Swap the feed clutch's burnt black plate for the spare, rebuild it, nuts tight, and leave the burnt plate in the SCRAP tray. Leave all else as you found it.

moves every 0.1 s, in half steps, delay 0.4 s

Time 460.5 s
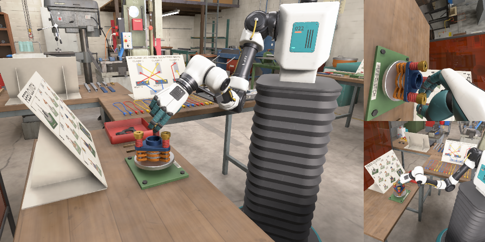C519 R480564419441579519470500405018t513529624i524562625m506563624r490543556l478542551e553560491

hold
R505492498497504501500
hold
hold
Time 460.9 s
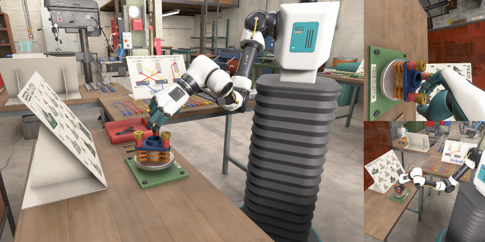C519 R480564419445579528456501410018t513529624i523562625m506563624r490543556l478542551e555559486

R506492496500518500500t516541479m498483492
R505492493500530500500
R507492494498526499500
R506492496
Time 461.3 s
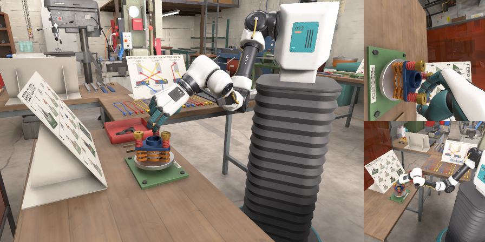C519 R480564419445579528455500411018t513529624i524561625m507562624r490543556l478542551e555559486

Rt516541478m500485493
R506492496499502502500
hold
hold
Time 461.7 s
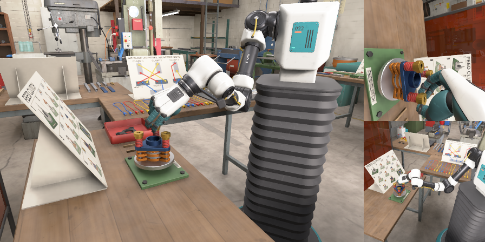C519 R480564419450579536443501418017t513529624i524561625m505562624r490543556l478542551e556557481

R506492496498512499500
R507492494498522499500
R505492493499526502500
R505492493499526502500
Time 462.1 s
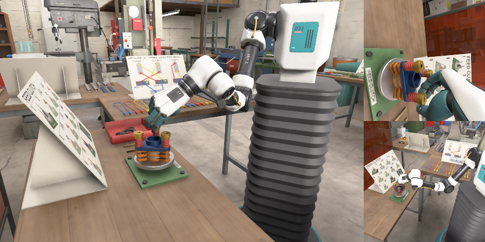C519 R480564419449579536443501418017t513529624i524561625m504562624r490543556l478542551e557557481

hold
hold
R506492496497504501500t517541478i497482492m501485493
hold
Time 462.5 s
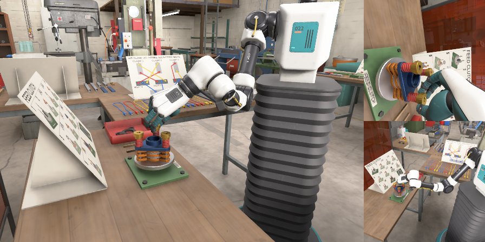C519 R480564419454578542433501426017t513529624i524561625m504562624r490543556l478542551e557555478

hold
R507492494500512500500
R505492491500522500500
R505492491500526500500
